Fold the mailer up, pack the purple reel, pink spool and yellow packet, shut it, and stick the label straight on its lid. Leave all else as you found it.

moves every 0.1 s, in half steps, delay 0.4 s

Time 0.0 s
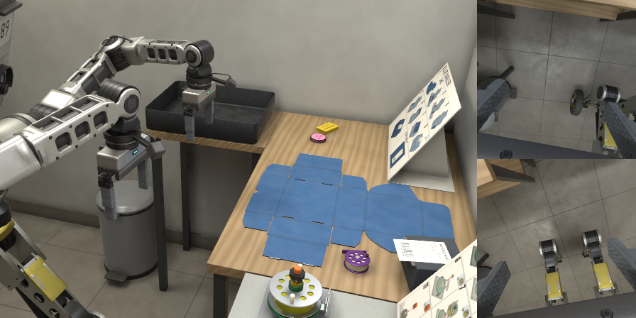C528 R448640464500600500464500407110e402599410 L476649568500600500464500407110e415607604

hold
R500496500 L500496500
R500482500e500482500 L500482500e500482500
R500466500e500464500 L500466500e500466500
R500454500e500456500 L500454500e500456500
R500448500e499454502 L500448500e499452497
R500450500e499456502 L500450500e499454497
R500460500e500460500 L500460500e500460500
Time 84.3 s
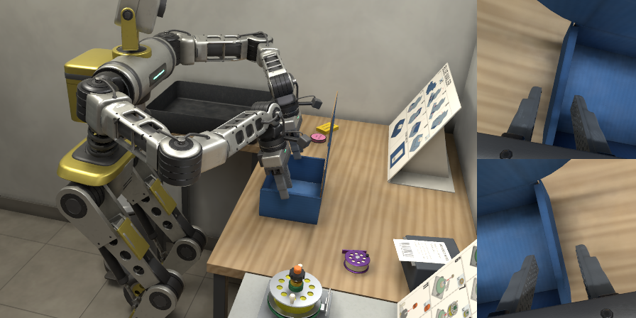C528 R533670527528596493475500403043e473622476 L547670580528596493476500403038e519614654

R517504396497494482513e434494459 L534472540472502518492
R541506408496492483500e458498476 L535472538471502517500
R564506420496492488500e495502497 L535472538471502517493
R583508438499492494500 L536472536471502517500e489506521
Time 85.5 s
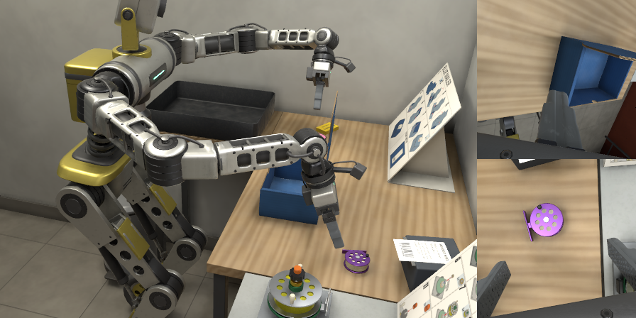C528 R561667479537593497492500400110e467619470 L563646608487583445480444420000e509614675

R506522513500498500500
R501504503
hold
hold
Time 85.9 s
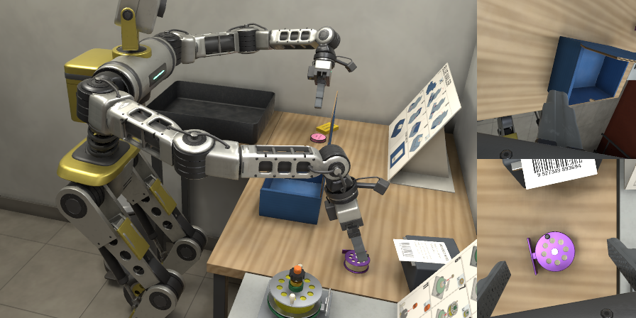C528 R572677482537593498495500400110e479622483 L563646608486582445480443420000e510614675

R500500500
R502508501500506500500
R505534503501522498500
R504556505501530498500 L500500500
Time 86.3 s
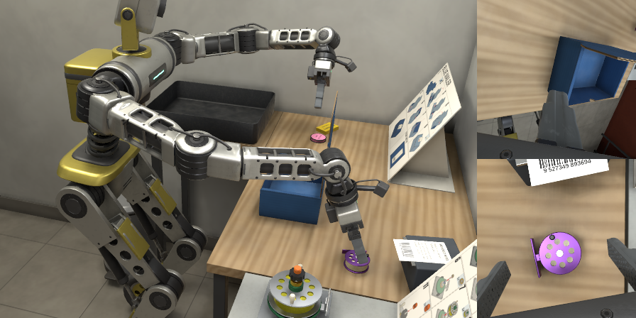C528 R573678483537593498496500400110e480624485 L563646608487582445480443420000e510614675

R503560502500520500500
R502546501500506500460
R500524500500500500460
R498506499500500500460
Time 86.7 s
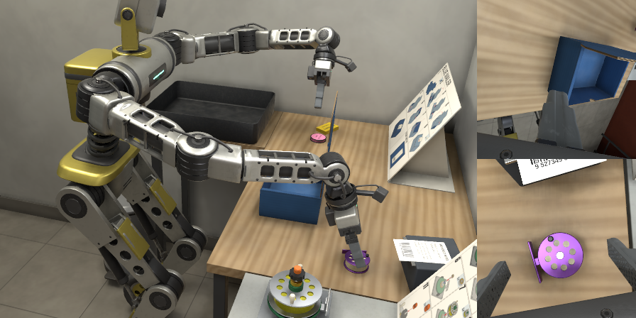C528 R573683483537593495485500401110e481625486 L563646608487582445480443420000e510614675

R500500500500500500470
hold
hold
R497488501
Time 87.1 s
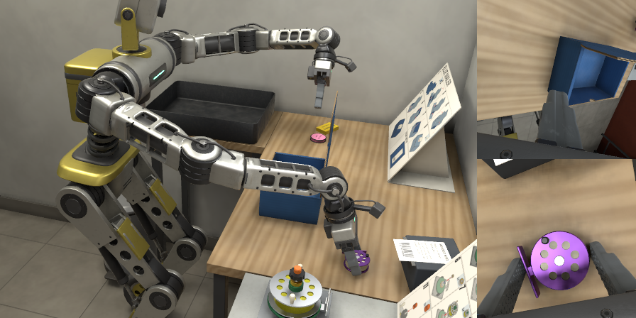C528 R573691483537593493479500402068e482629490 L563646608487582445480443420000e510614675

R483450501e479476459
R466416502e463462435
R444414508e449462426
R428430517e443468429
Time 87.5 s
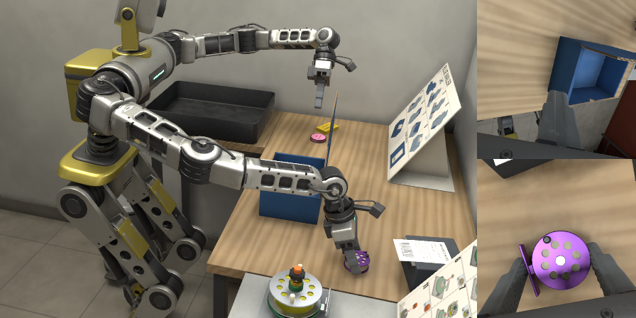C528 R573691483537593493479500402067e482630490 L563646608487582445480443420000e510614675

R413454526
R405470533502502501500
R401480535
R401484538501502503500
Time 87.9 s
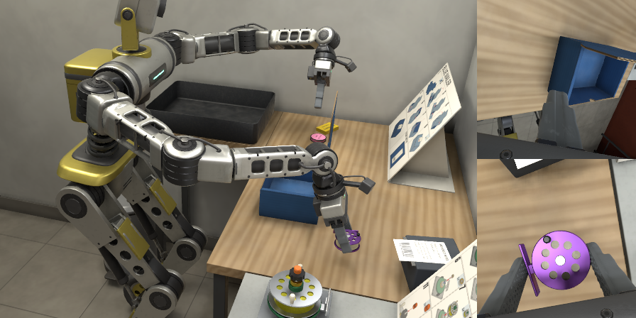C528 R564675485537592492479500402067e474623478 L563646608486582445480443420000e510614675

R404486542501502503500
R414486552e465492481
R439488573500502500500e498492499
R469492592e537496520
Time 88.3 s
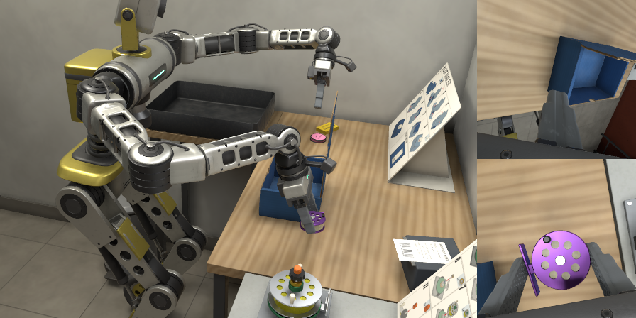C528 R544669492537592492478500402067e460620465 L563646608486582445480443420000e510614675

R502498600501502503500
R524498602
R531500602
R531502602501500498500
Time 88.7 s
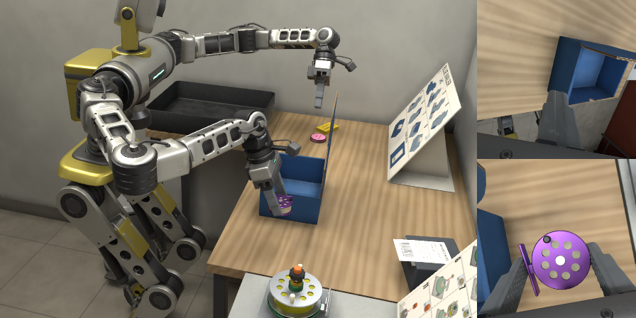C528 R528666505537592491477500403067e453619461 L563646608487582445480443420000e510613675

R529504602e568500573
R526504603
R524504602
R525506600
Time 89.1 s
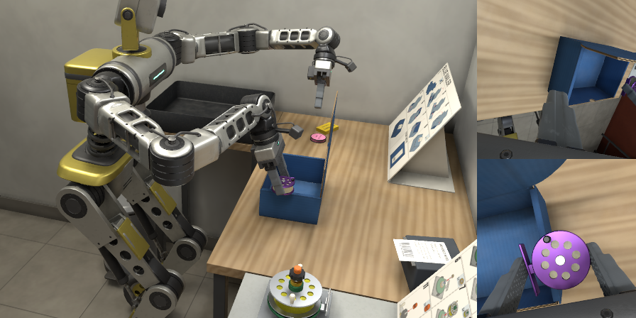C528 R533666528536593491476500403067e469620472 L563646608487582445480443420000e510614675

R524506595
R519504580
R510500544
hold
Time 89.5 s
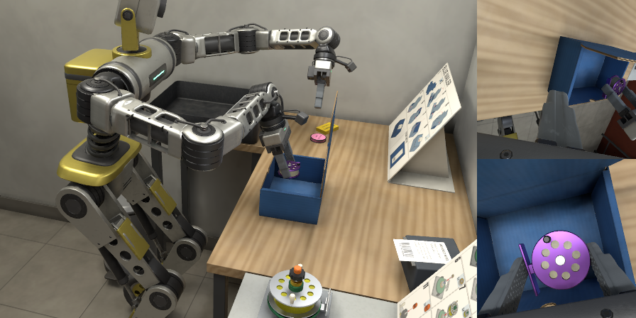C528 R539667550536593491476500403067e483621489 L563646608487582445480443420000e510614675

hold
hold
R500500500
R500502500 L500500500500500500527
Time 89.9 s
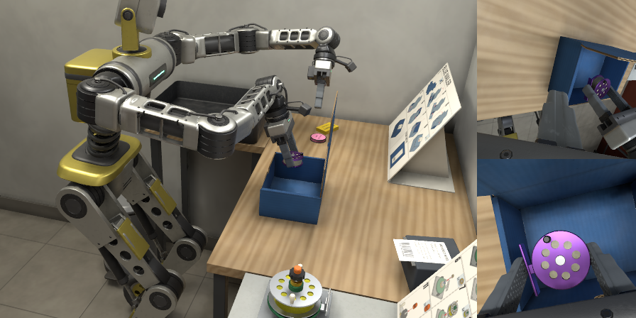C528 R542668564536593491476500403067e490622504 L563646608487582445480443420000e510614675

R500526500e498506499 L498516503514500497500
R500562500e498522503 L495536509534500490540
R500582500 L493546512546500486526
R500582500 L493548515550500488532
R500566500 L498548527550498488500
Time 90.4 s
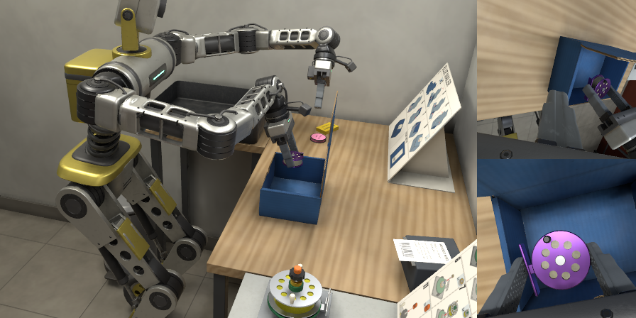C528 R542668564537593492476501403067e490622504 L563646608487582445480443420007e510614675

R500548500500500500514 L503548542546498486505
R499528502 L513540562534500490500
L524526579519500495500e491496515
R500470500 L531518587508498498500e485496524
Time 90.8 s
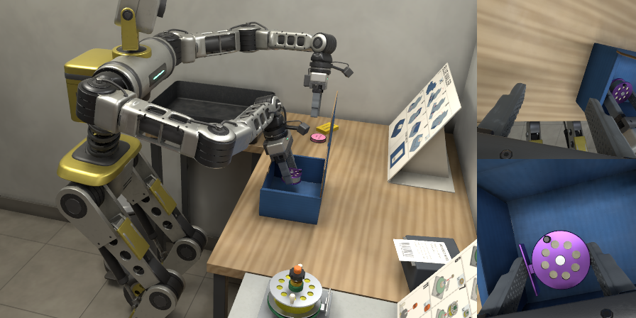C528 R542683564536593491476500403067e489629505 L562656611494596473477472407079e511612672

R498424499 L532514588
R499396497 L530522584
R499394494e508444491 L529534579
R497412470500500507500e500450477 L522548568
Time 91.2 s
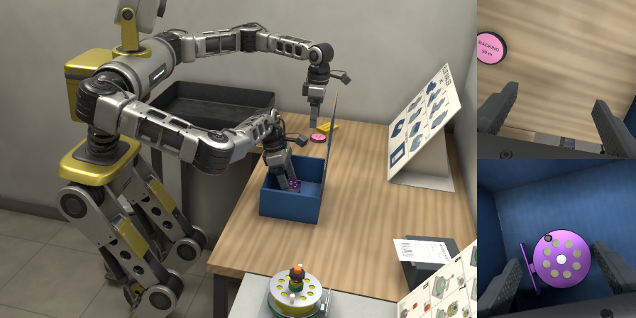C528 R542690564537593491476500403081e488632505 L565664623501600499477499403084e511611673

R491436438504500517500e489466458 L514556549
R487464414505500522500e475480438 L508542529
R485488402506500525500 L503518511
R483500398506500525500
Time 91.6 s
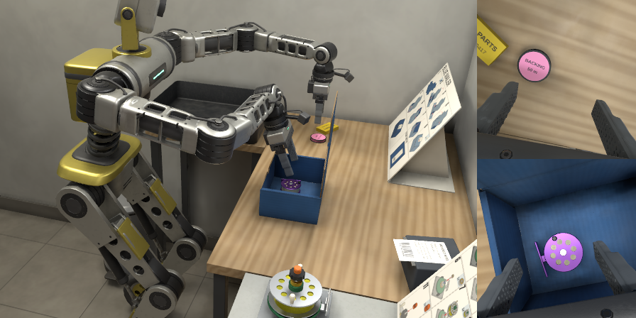C528 R542671563537593491476501403081e490623503 L572669642501600499477499403084e508613677

R482502395506502525494
R484498396509500524500
R487492400513500520481
R490484409521500511500
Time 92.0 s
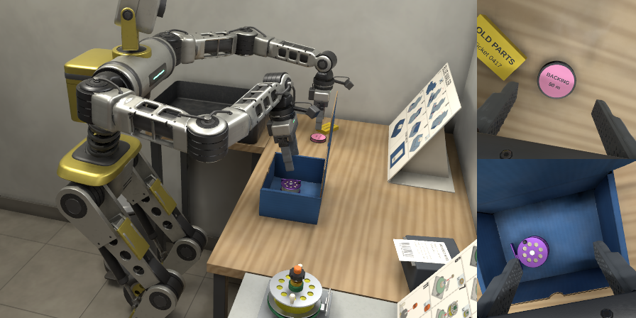C528 R539661546523597495476500403081e485618491 L574678649501600499477500403084e507616678

R494476421531500503482
R499472433535500496500
R500470443536500492481
R501470449534500490500e459502468
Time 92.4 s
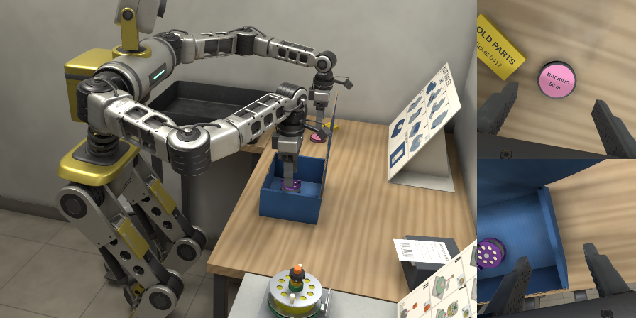C528 R536661523506600502476504403056e476619479 L574678649501600499477500403084e507616678

R501468449534500490481e463498472
R501466449536500492500
R499468448536500492500
R500478462525500494500
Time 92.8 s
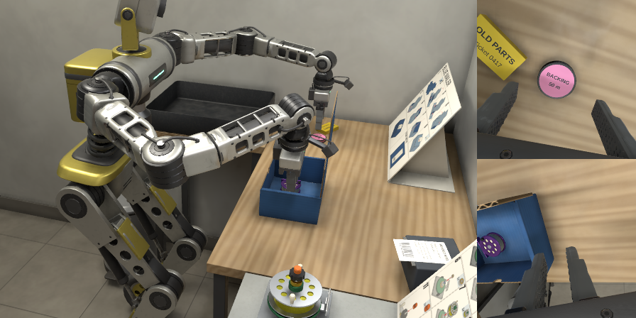C528 R535655508507596528476529407019e465620469 L574678649501600499477500403084e507616678

hold
L500500500
hold
R500500500
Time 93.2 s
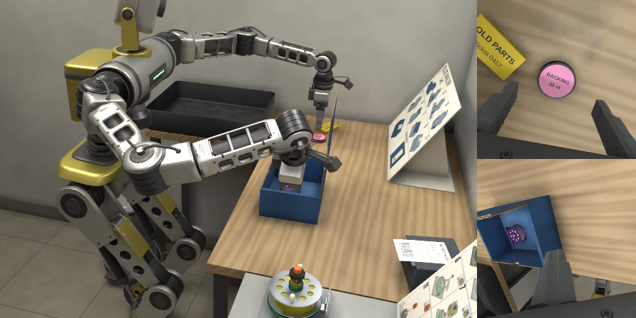C528 R535647497514584552479554419000e458621464 L574678649501600499477500403084e507616678

hold
hold
R500498500
hold
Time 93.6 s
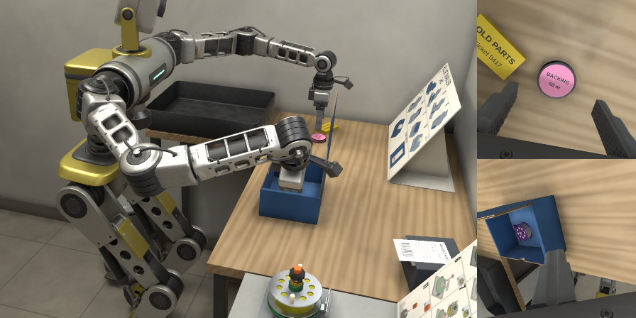C528 R535646495514582556480558421000e458621464 L573678649501600499477500403084e507616678

hold
L500536500500498500485
L500570500
L500572500
L500550500
L500524500
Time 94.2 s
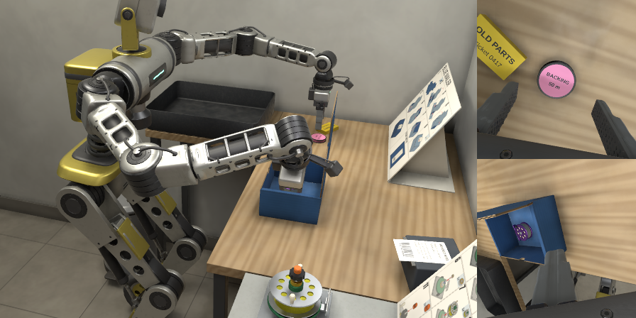C528 R535646495514582556480557421000e458621464 L573678649501600499477500403084e507616678

L500508500
hold
L500500500500500500461
hold
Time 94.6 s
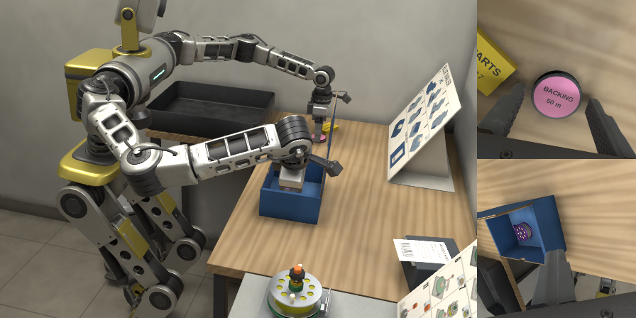C528 R535646495514582556480557421000e458621464 L573691649501600499478500402069e508622677

hold
hold
L501492498
L500454493e499474506
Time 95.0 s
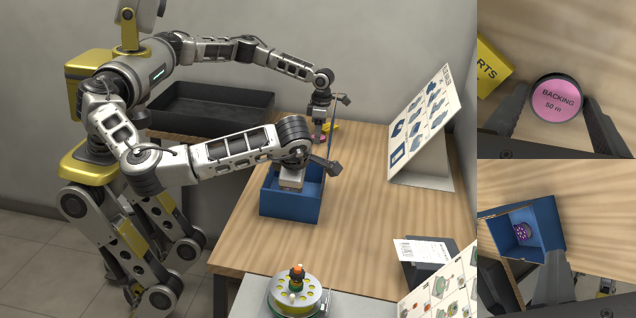C528 R535646495514582556480557421000e458621464 L573692649501600499478500402054e508622676

L494416482
L483408463
L473422445502502501500
L464444429
L456464414
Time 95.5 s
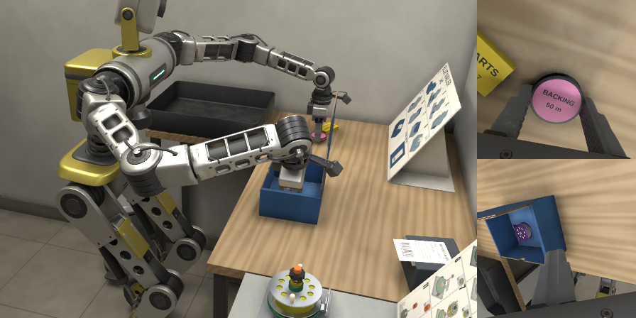C528 R535646495514582556480557421000e458621464 L574688648502600499478500402054e508620677

L453478408e513488482
L455482406499502502500e516488474
L458484404e522494464
L462488401e526498455
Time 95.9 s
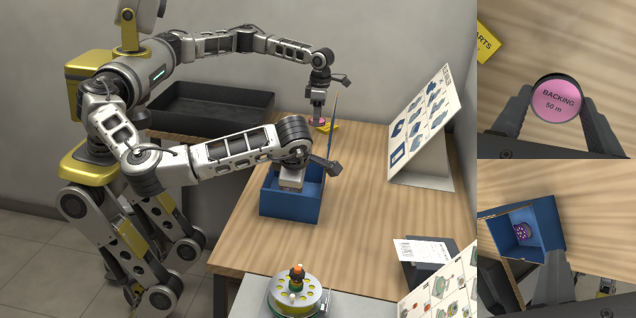C528 R535646495514582556480557421000e458621464 L568671637502600500477501403054e508614678

L468494400e526494446
L474496397
L480498396498502499500
L481500394
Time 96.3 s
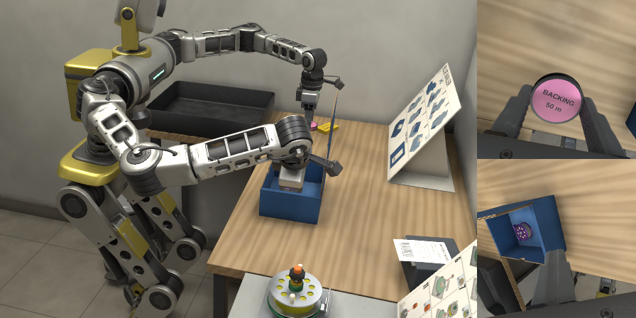C528 R535646495514582556480557421000e458621464 L558667616501600500477500403054e511612672

L480502396
L479504398500500500500
L479504398e508496411
L477504396e504498411
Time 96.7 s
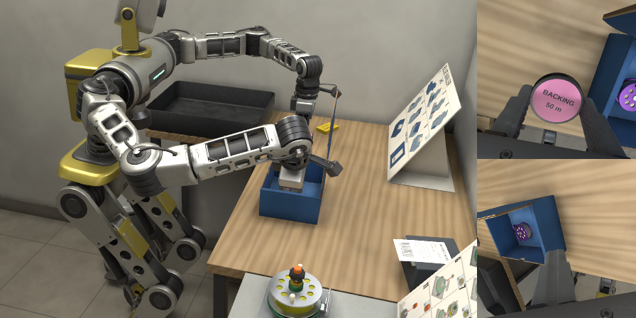C528 R535646495514582556480557421000e458621464 L552665594501600500476500403054e518611658

L474504397e497500406
L473508399e491500405
L477506404
L478504414
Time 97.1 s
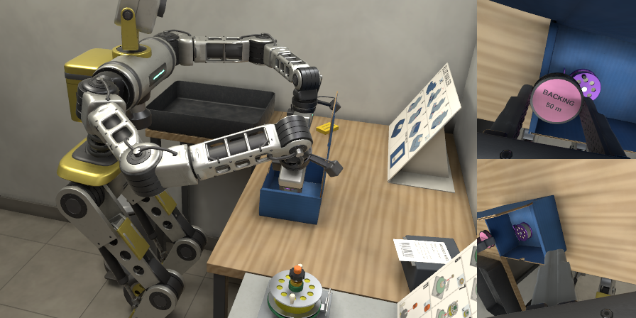C528 R535646495514582556480557421000e458621464 L547666571501600500476500403054e521611638

L487502449
L496500483
hold
hold
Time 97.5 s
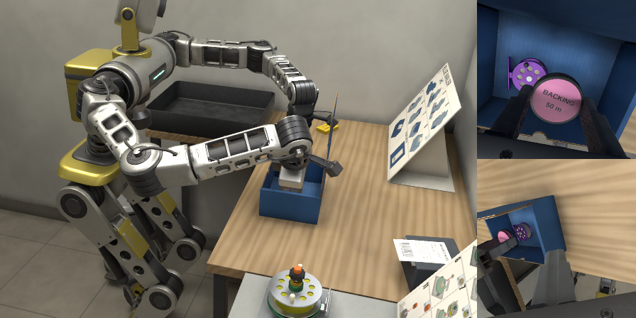C528 R535646495514582556480557421000e458621464 L542667549501600500476501403054e519612617

L502540501
L502578501
L500588500
L500580500
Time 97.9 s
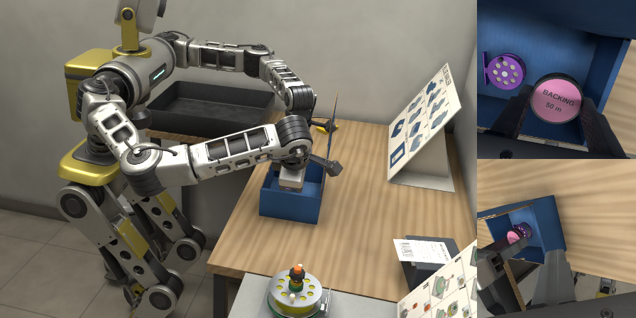C528 R535646495514582556480557421000e458621464 L540668542501600500476500403054e517612611

L498564499
L500546500500500500514
L500524500e498504496
hold
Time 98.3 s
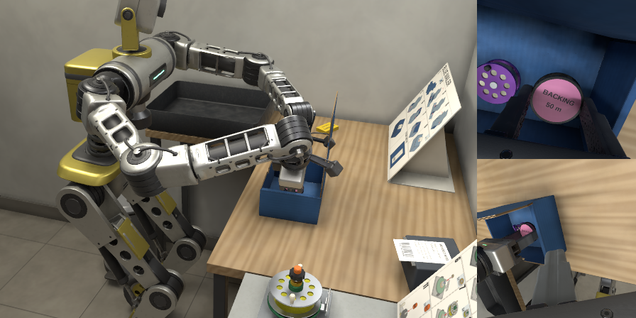C528 R535646495514582556480557421000e458621464 L540681542501600500476500403054e517619610

hold
L500492500
L502456501
L502416501
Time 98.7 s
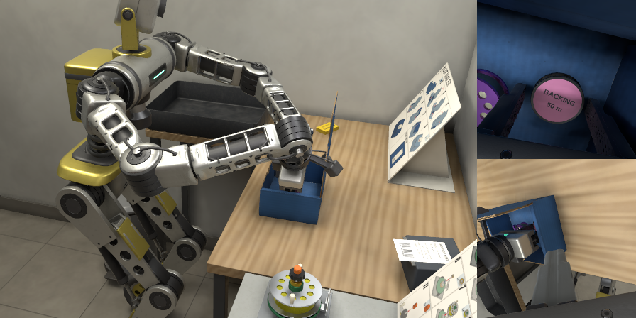C528 R535646495514582556480557421000e458621464 L540692542501600500476500403068e515625609

L501398503
L500400507
L507416530
L515434559e515462559
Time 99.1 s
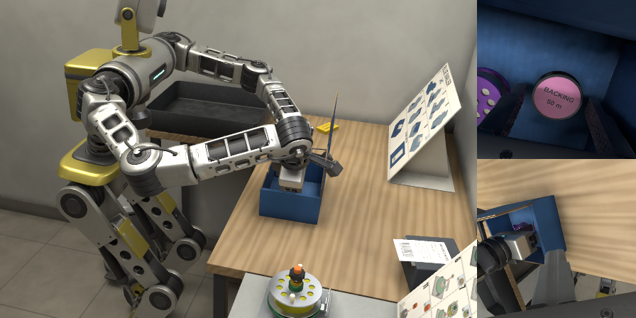C528 R535646495514582556480557421000e458621464 L540690542501600500476500403068e516622609

L522462582e516472580
L524488595
L523500599501500503500
L525500600501500503503
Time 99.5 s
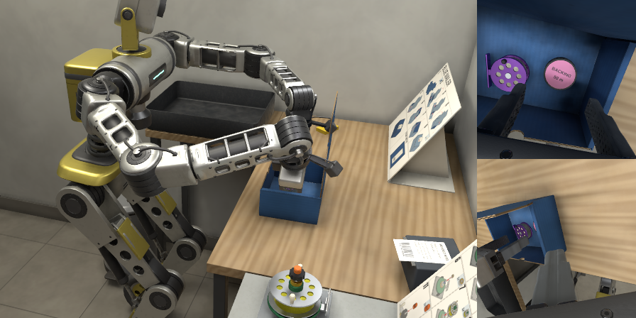C528 R535646495514582556480558421000e458621464 L541667545501600500476500403068e518612614

L525500600
L526502598501502498508
L527504597499508494500e483496588
L529504598497512489515
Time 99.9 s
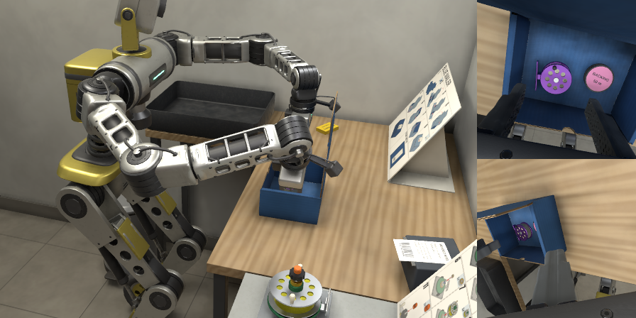C528 R535646495514582556480558421000e458621464 L546662565501600500476500403068e521609633

L532502597494516482500
L533504595493518481510
L534506594494520482500
L537506593495520485500
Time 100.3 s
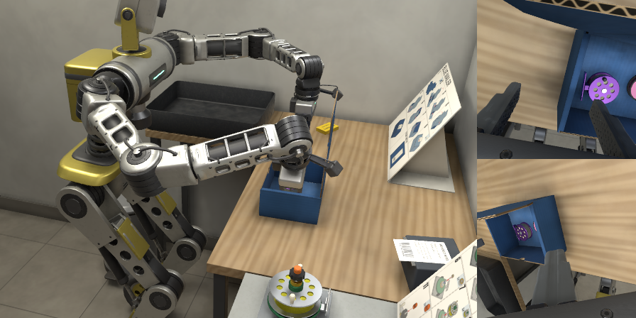C528 R535646495514582556480558421000e458621464 L551662584502600499474500403079e519610652

L538506594496520491500
L539506592498520496500e469502547
L540506591499522497500e475498534
L542506592501522498500
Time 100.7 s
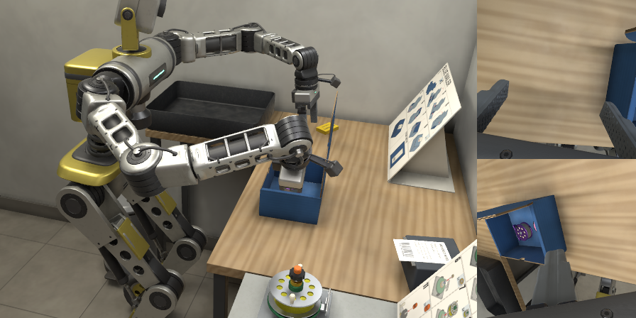C528 R535646495514582556480558421000e458621464 L558663605514599494462499407104e511611672

L541506593500520500500
L541506593500520500500
L540506591500520500500
L540510591502520501500
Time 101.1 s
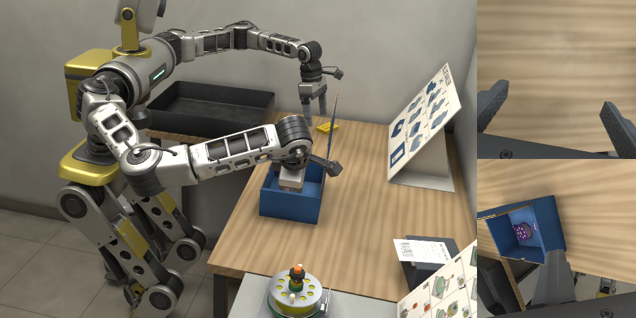C528 R535646495514582556480558421000e458621464 L568664628519597488446500416104e503612683

L540520588503518499500
L534536582501516498500
L525552567500510500500
L514558549
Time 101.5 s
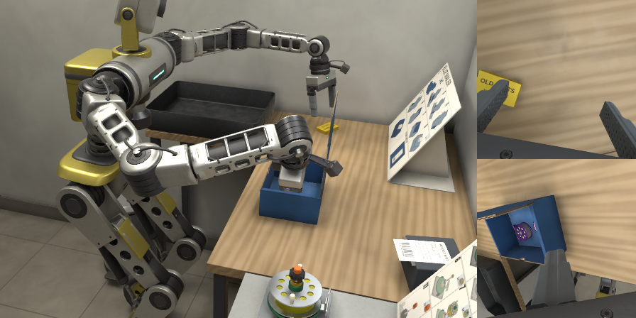C528 R535646495514582556480557421000e458621464 L576665646517597485435499424104e501614685

L508538526
L503512507501500498500e504496498
hold
hold
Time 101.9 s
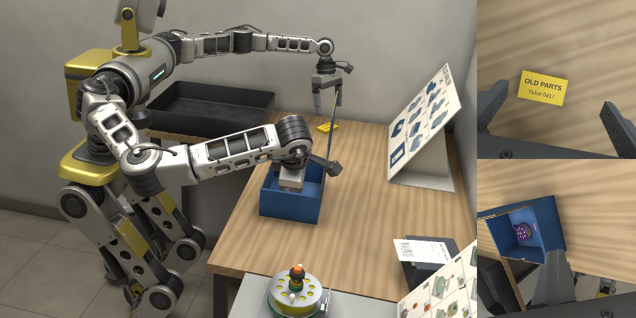C528 R535646495514582556480557421000e458621464 L584673667514598483426499433104e504617682

L500536500
L500568500
L500568500
L500548500
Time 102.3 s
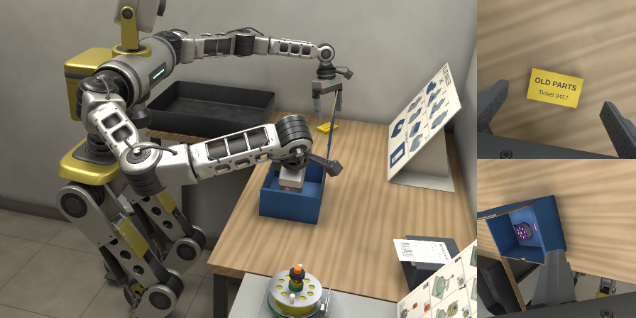C528 R535646495514582556480558421000e458621464 L585678670515597483425500433104e505618680

L500524500
hold
hold
L500500500500500500460
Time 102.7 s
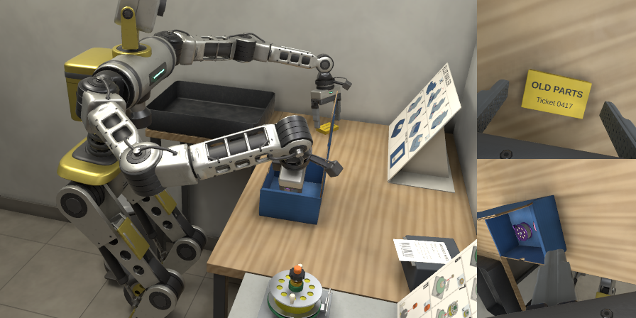C528 R535646495514582556480557421000e458621464 L585687670514598483426500433104e506622679

L500500500500500500460
L500500500500500500460
L500500500500500500477
L500492500
L498458492
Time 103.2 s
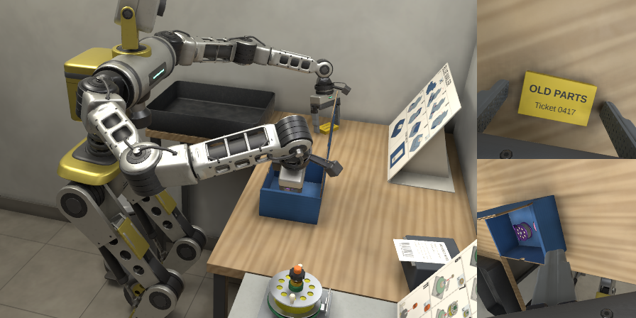C528 R535646495514582556480557421000e458621464 L585692670515597483426500433104e506624678

L496420483
L487412464500496500500
L480426445500490500500
L471452428500484500500e484472523
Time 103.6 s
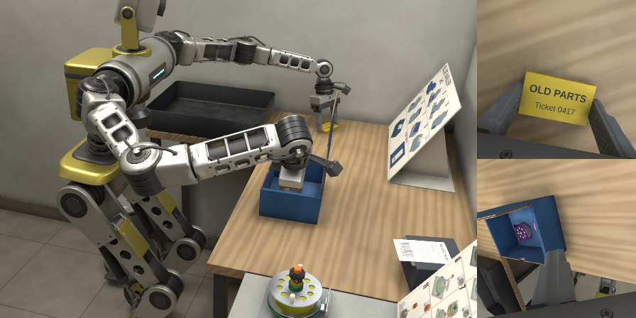C528 R535646495514582556480557421000e458621464 L585691670515598483426500433072e506624678

L464472417499482502500
L461484410499480502500
L461486408500478500500
L461488408500478500500
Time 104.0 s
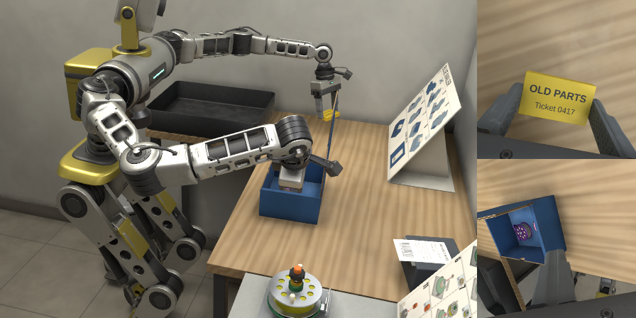C528 R535646495514582556480558421000e458621464 L582674662516597484428500431072e503617683

L462490409499480502500
L462490409499480502500
L461488408500480500500e524488473
L463490407500480500500
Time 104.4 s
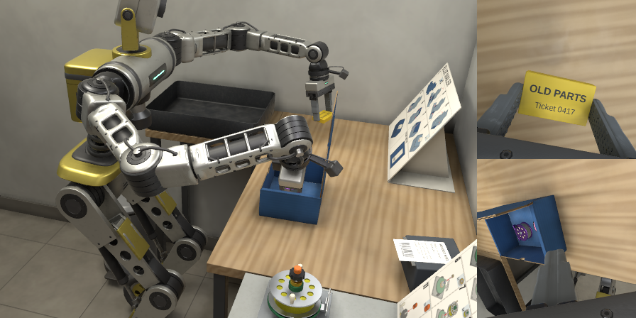C528 R535646495514582556480557421000e458621464 L574669643518598487440501420072e501614685

L468492407500480500500
L472494405497482501500
L476496403497484501500
L478500402500486500500
